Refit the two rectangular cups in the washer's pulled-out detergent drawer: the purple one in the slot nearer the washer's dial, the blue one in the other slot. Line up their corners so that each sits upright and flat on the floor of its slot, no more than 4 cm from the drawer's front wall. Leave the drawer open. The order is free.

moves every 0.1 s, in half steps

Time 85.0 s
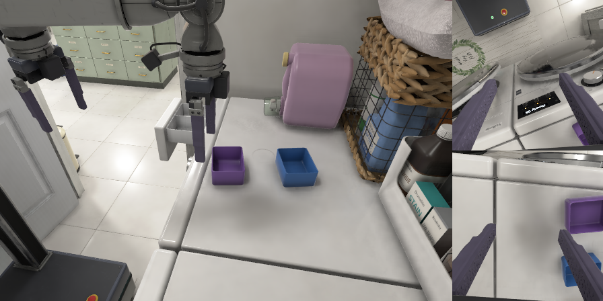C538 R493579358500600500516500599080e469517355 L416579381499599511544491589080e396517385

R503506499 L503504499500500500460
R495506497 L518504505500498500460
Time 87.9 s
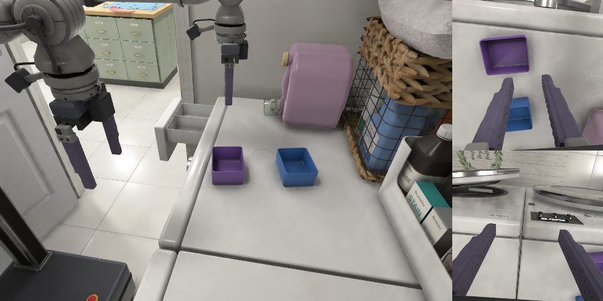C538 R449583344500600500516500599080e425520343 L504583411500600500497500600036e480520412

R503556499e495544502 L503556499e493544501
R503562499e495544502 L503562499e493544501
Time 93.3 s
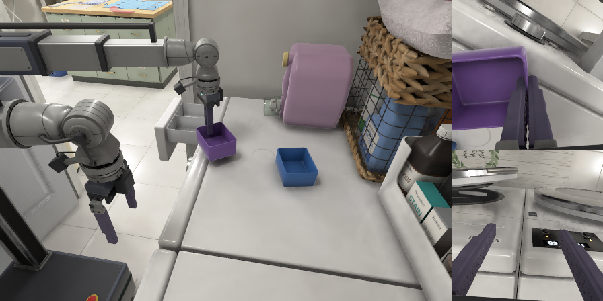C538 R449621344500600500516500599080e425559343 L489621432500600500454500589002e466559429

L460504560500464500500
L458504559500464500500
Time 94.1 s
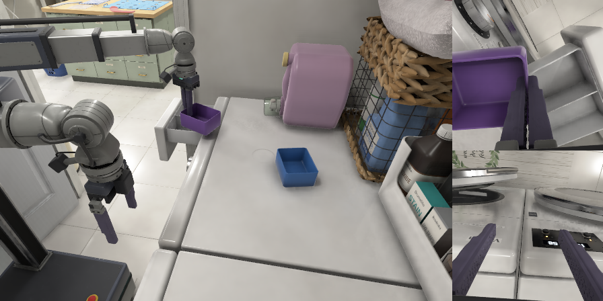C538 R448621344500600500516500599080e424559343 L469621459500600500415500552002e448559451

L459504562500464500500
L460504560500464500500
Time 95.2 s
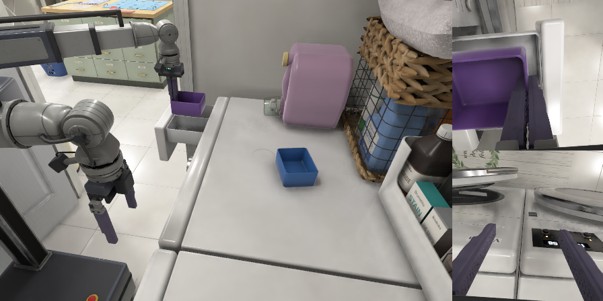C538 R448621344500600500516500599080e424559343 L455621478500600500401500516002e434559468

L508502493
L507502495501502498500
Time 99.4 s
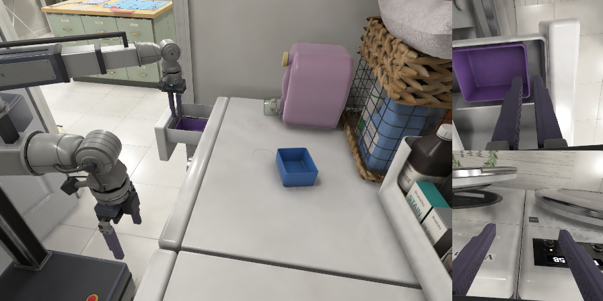C538 R449634344500600500516500599080e425573343 L456634478500600500401500516013e434573468

R501446498e495456502 L503446499e496456500
R501446498e495456502 L503446499e496456500
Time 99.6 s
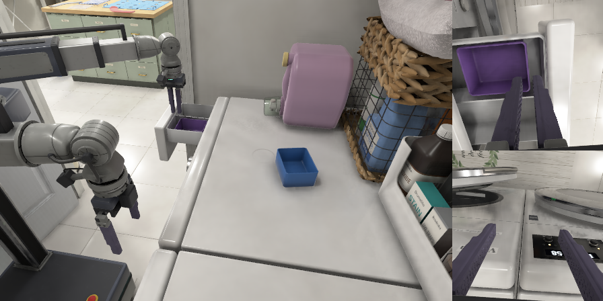C538 R449629344500600500516500599080e425568343 L456629478500600500401500516013e434568468

R503448499e495456502 L503446499e496456500
R503448499e495456502 L501446498e496456500
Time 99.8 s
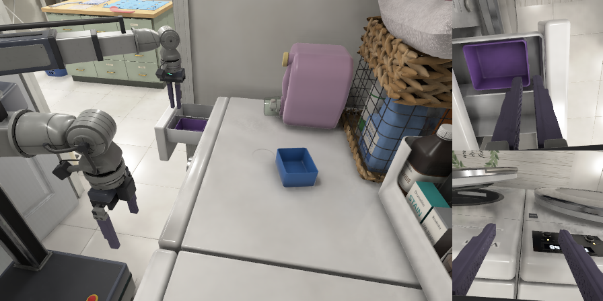C538 R449624344500600500516500599080e425563343 L456624478500600500401500516013e434563468

R501448498e495456502 L501448498e494456499
R501452498e495458502 L501450498e496458500
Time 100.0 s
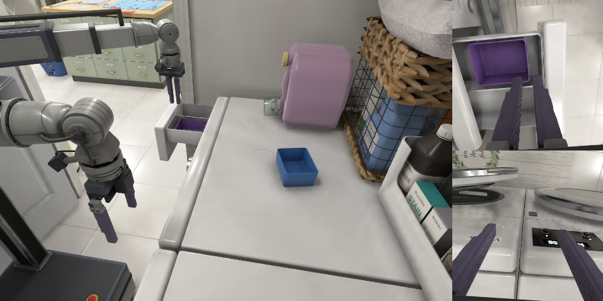C538 R448619344500600500516500599080e425558343 L456619478500600500401500516013e434558468

R503460499e495456502 L503458499e496456500
R503474499e495470502 L503472499e496470500
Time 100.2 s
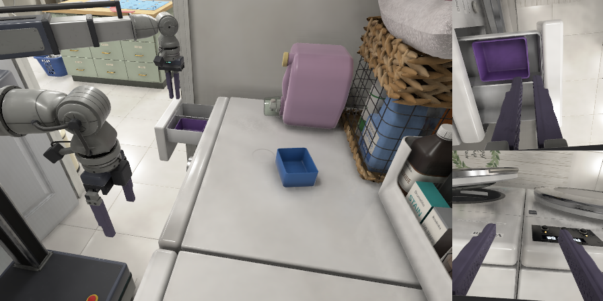C538 R449614344500600500516500599080e425553343 L456614478500600500401500516013e434553468

hold
hold
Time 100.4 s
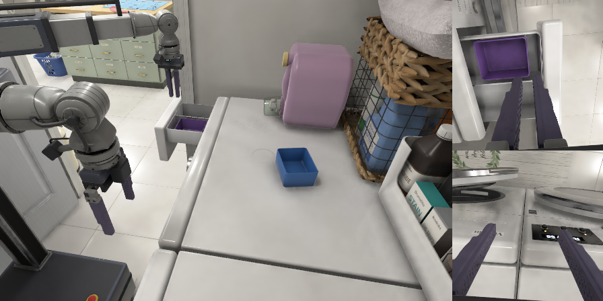C538 R449614344500600500516500599080e425552343 L456614478500600500401500516013e434552468

hold
hold
L505502496502502501523
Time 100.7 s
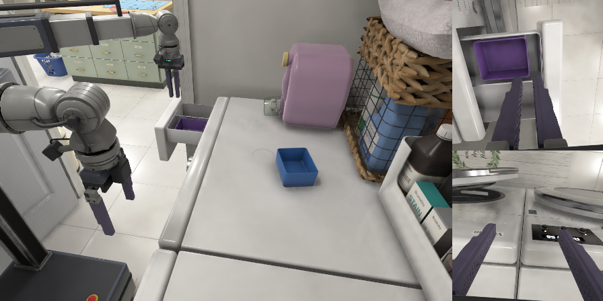C538 R449614344500600500516500599080e425552343 L456614478500600500401500516013e434552468

L523502483502508501500
L545502468500518500500
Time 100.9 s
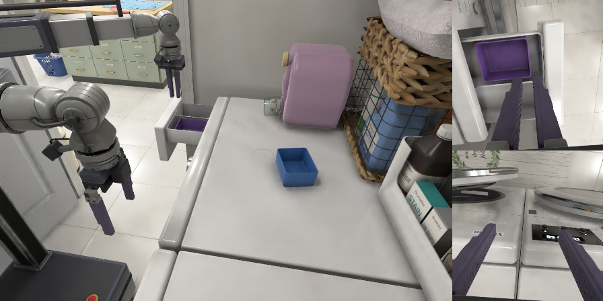C538 R449614344500600500516500599080e425552343 L458614476500600501402500519014e436552466

L566504452501526498500
L579504441503532499500
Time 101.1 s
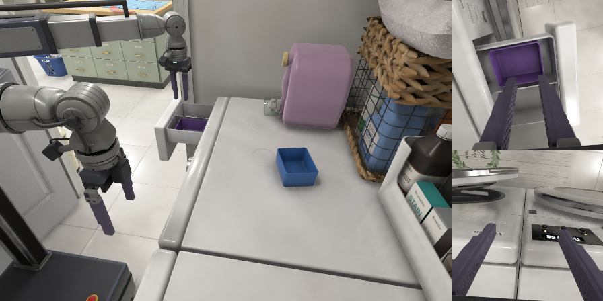C538 R449614344500600500516500599080e425552343 L465614472501600501404500528032e442552462

R501504498 L586504436503534499500
L586504436503536499500
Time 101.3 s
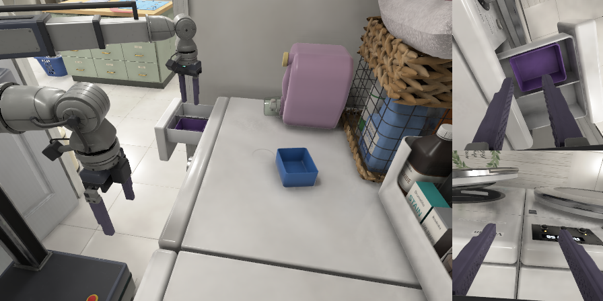C538 R449614344500600500516500599080e425552343 L474614465501600502409500540036e451552457

L585504438503536499500
L584504437501534498500
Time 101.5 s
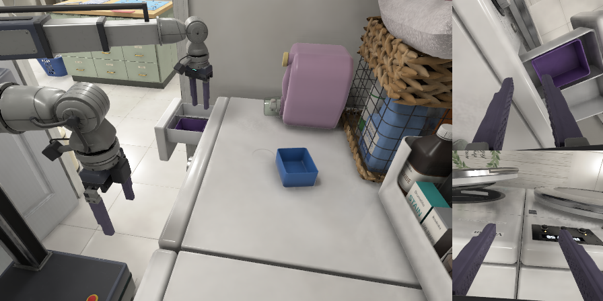C538 R448614344500600500516500599080e424552343 L484614458501600503415499553036e459552451

L585504435501534498500
L586504436501534498500
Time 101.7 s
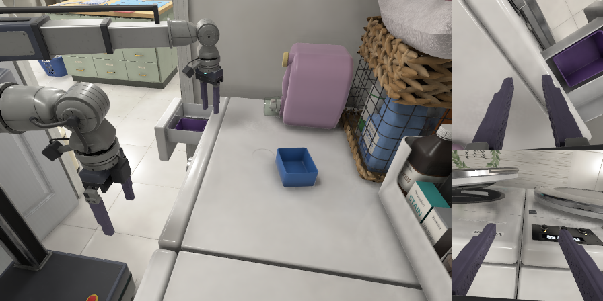C538 R448614344500600500516500599080e424552343 L493614451502600503423500563036e468552445

R503504499 L588504437501534498500
L588504437501534498500
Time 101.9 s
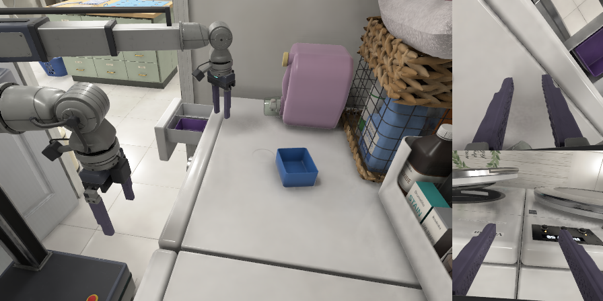C538 R449614344500600500516500599080e424552343 L502614445503600503431500573036e476552439

L586504436501536498500
L584504437501536498500
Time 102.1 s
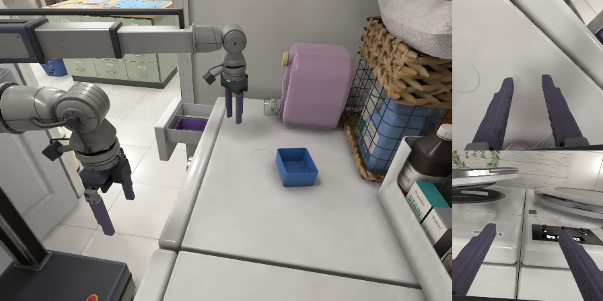C538 R449614344500600500516500599080e425552343 L511614438504600504442499581036e485552433

L585504438501534498500
L585504438499534497500
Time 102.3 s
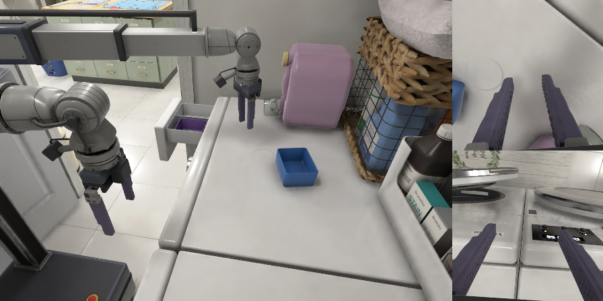C538 R449614344500600500516500599080e424552343 L521614431505600503453499588036e494552427

L586504436499534497500
L585504438501534498500
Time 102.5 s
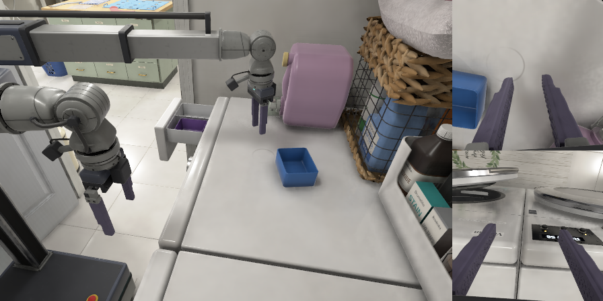C538 R449614344500600500516500599080e424552343 L530614424506600502465500594036e502552422

L586504436501534498500
L582504440499532497500
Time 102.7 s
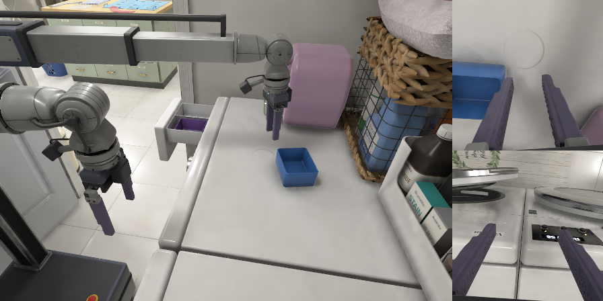C538 R449614344500600500516500599080e424552343 L539614417507600502478499598036e511552416

L565504449499526497500
L544504467501518498500
